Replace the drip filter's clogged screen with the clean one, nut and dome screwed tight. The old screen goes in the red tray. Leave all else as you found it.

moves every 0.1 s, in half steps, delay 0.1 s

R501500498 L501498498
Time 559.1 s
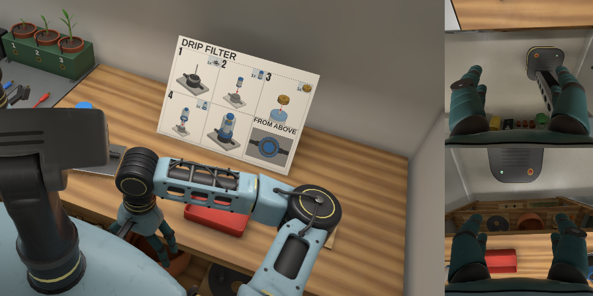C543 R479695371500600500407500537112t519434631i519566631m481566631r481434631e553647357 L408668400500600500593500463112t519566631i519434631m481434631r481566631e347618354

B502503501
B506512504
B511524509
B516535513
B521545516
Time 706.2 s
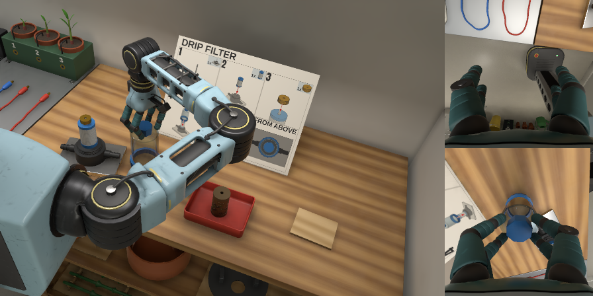C543 R469692458501600500434500425037t519473631i519526631m481526631r481473631e519641400 L346668435500600500597500477112t519566631i519434631m481434631r481566631e293619381

Rt500504500i500495500m500495500r500505500
Rt500504500i500496500m500499500r500505500
Rt500504500i500495500r500501500
Rt500504501i500501500
Rt500502499i500494498m500493498r500507498
Rt500509496i500482493m500481493r500519493
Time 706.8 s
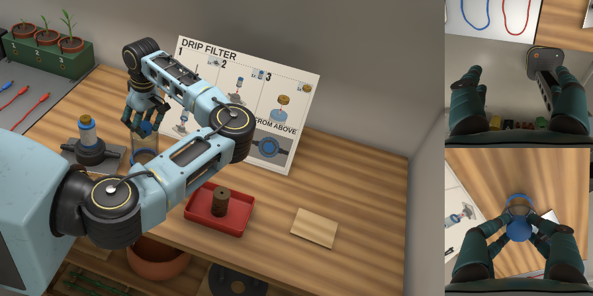C543 R469692458501600500434500425025t519480631i519521631m481523631r481478632e519641400 L346668435500600500597500477112t519566631i519434631m481434631r481566631e293619381

Rt500514494i500475490m500474490r500525490
Ri500477491m500476491
Rr500525489
Rt499513495m500477490r500526489
Ri500478491m500476490
Ri500477490r500527488
Rt499514495m500475489
Rt499514494i500476489r500528487
Rt499515494m500474488r500529487
R499488498i500475488m500473488r500529486
R499476496500498500500i500474488m500472487r500530486
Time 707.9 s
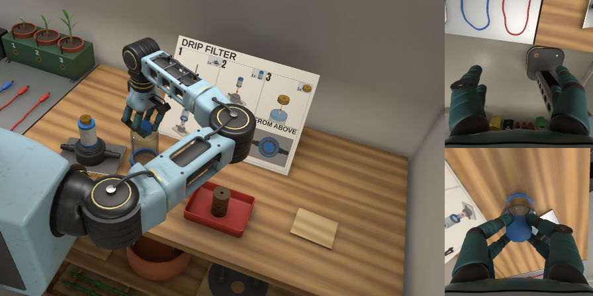C543 R469692458501600500434500425019t519483630i519518630m481520631r481480631e519641400 L346668435500600500597500477112t519566631i519434631m481434631r481566631e293619381

R497454497500492500500t499516493i500474487r500530485
R493434496500486500500i500473487m500471486r500531485
R487414497500476500500t499517493i500472486m500470485r500532484
R481404497500466500500
R476400496500458500500
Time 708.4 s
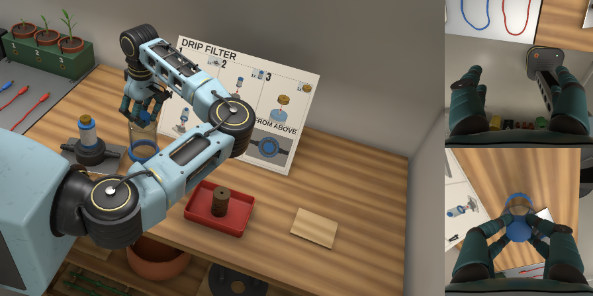C543 R467682457501600500441500420019t519483630i519518630m481520631r481480631e518638401 L346668435500600500597500477112t519566631i519434631m481434631r481566631e293619381

R474402495500452500500e473456514
R472402495500450500500e470454513
R472402495500448500500e466444512
R470404496500448500500e464434506
R467408495500448500500e463426500
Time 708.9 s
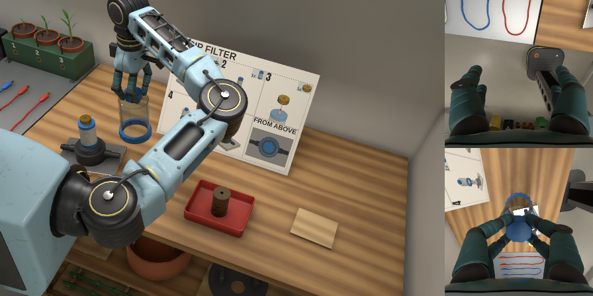C543 R462663457501600500470500405019t519483630i519518630m481520631r481480631e513629404 L346668435500600500597500477112t519566631i519434631m481434631r481566631e293619381

R459420495500450500500e457436504
R450434493500450500500e454444505
R436452493501450502500e449454510
R424470494501448502500e442466516
R413484493502448501500
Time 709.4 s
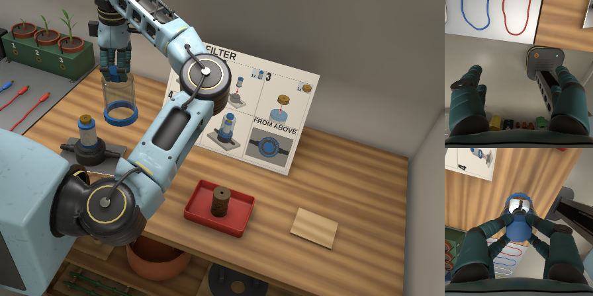C543 R452649457501600500504500400019t519483630i519518630m481520631r481480631e505617405 L346668435500600500597500477112t519566631i519434631m481434631r481566631e293619381

R409494492502450499500
R412496491502454499500
R421498493501460502500
R440498494501468502500
R459498495501478502500
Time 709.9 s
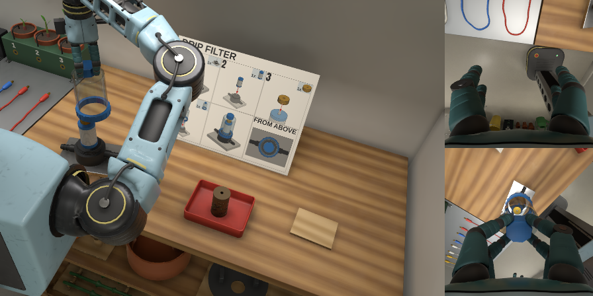C543 R435648456501600500535500407019t519483630i519518630m481520631r481480631e493614409 L346668435500600500597500477112t519566631i519434631m481434631r481566631e293619381

R478498496
hold
hold
hold
hold
R501508496500498500500
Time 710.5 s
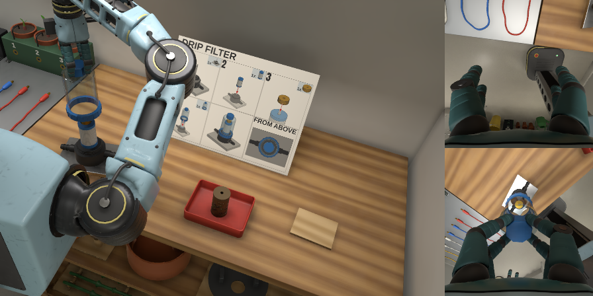C543 R431648456500600500542500409019t519483630i519518630m481520631r481480631e489615411 L346668435500600500597500477112t519566631i519434631m481434631r481566631e293619381

R501520496500494500500e504504501
R503540497500488500500
R503560497500484500500
R503580497500478500500
R503594497500474500500
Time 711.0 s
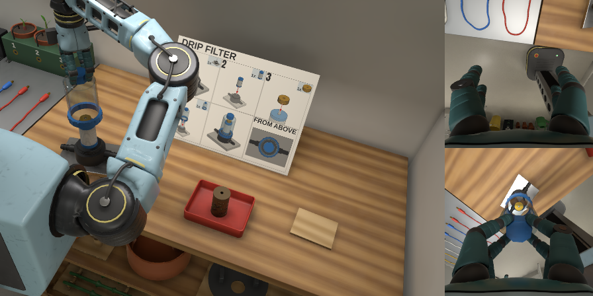C543 R431655456500600500548500412019t519483630i519518630m481520631r481480631e490616411 L346668435500600500597500477112t519566631i519434631m481434631r481566631e293619381

R503596497500474500500e519542509
R503590495500478500500e515538508
R503574495501484502500e514528504
R503558497501488502500e511524503
R501542498e504520505
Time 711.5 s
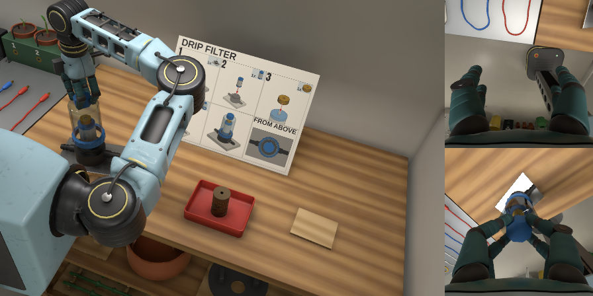C543 R431671456501600500560500420019t519483630i519518630m481520631r481480631e494624413 L346668435500600500597500477112t519566631i519434631m481434631r481566631e293619381

R501530498
R501518498
R501512498
hold
hold
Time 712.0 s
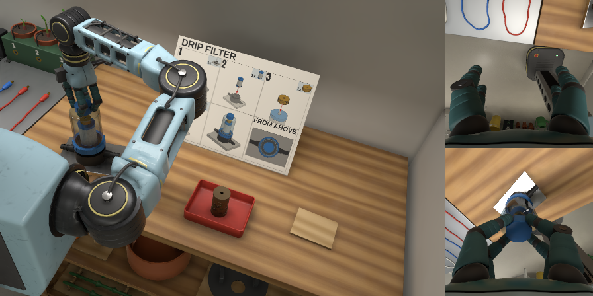C543 R431677456500600500562500422018t519483630i519517630m481520631r481480631e495627413 L346668435500600500597500477112t519566631i519434631m481434631r481566631e293619381

hold
R501504496500528500500
R498504494500560500500
R498504494500596500500e496492499
R498504494500620500500
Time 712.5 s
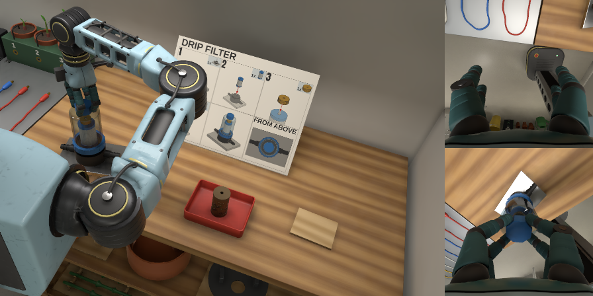C543 R431677456500600501548501412018t519483630i519517630m481519631r481480631e495627413 L346668435500600500597500477112t519566631i519434631m481434631r481566631e293619381

R499504496500636500500e493484498
R499504496500642500500
R499504496498644501500
R499504496498644501500e493484498
R499504496498646501500
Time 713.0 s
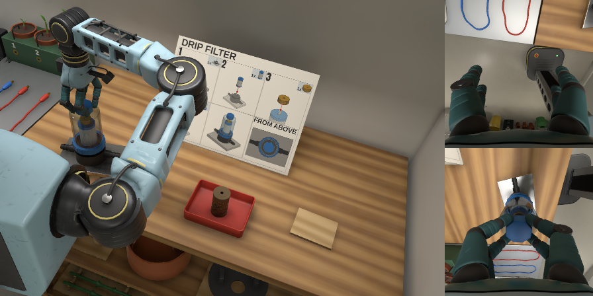C543 R431677456500600501470501405018t519483630i519517630m481519631r481480631e494625413 L346668435500600500597500477112t519566631i519434631m481434631r481566631e293619381

R499504496500646500500
R499504498500646500500e493480496
R499502498498646501500
R501502498498646501500
R501502498498646501500e492478494
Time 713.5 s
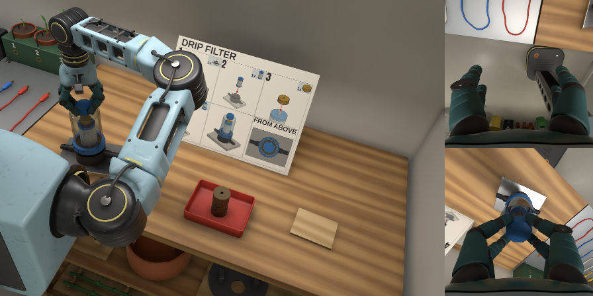C543 R431677456500600500402500481018t519483630i519517630m481520631r481480631e493621412 L346668435500600500597500477112t519566631i519434631m481434631r481566631e293619381

R501502498500646500500
R501502498500646500500
R501502498500646500500e492480494
R501502498501646502500
R503502497501646502500e491472490
